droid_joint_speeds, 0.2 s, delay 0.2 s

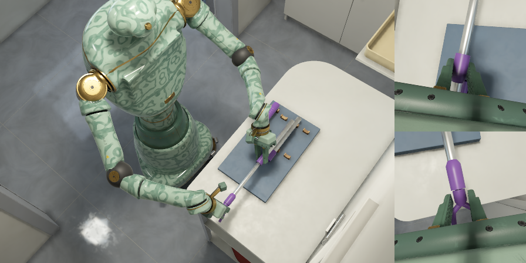R joints 65 31 -57 65 102 -88 134, 613 -202 933, 18 38 -91, 98 5 22, 28. L joints 52 15 -47 80 67 -81 153, 601 45 928, 41 -40 -82, -90 -5 -43, 25. Torso joints 369. Base. Camera 947 -492 2503, -35 26 -90, 74 67 -9

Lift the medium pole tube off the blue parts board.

[0.00, -0.14, -0.05, 0.02, -0.08, 0.06, 0.14, 0.63, 0.00, 0.00, 0.00, 0.00, 0.00, 0.00, 0.00, 1.00, 0.000, 0.000, 0.000, 0.00]
